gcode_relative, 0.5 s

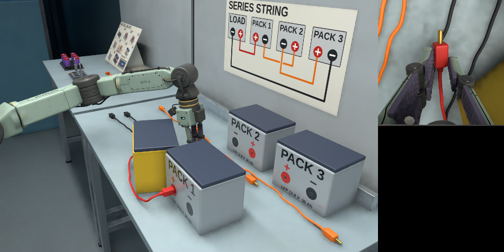R 853 -126 50, 9 -15 -98, -84 -54 1, 19. Base. Camera 469 -1013 577, 34 84 -42, 93 -38 0

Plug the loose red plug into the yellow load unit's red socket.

G91 G1 X-3.6 Y6.5 Z40.0 A0.0 B0.0 C0.0 S9.5
